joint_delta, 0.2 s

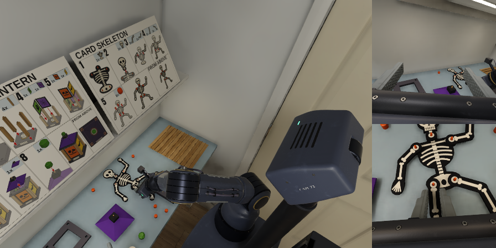R joints -59 76 -50 113 148 25 66, 515 -39 16, 60 10 -79, 16 -99 0, 20. L joints 62 12 -1 142 91 77 11, 361 307 246, 92 -39 -7, -38 -92 6, 110. Torso joints 512. Base. Camera 68 346 1053, 36 -61 -70, -81 -58 10

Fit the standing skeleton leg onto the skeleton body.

R502502499501503507499516 B500500500
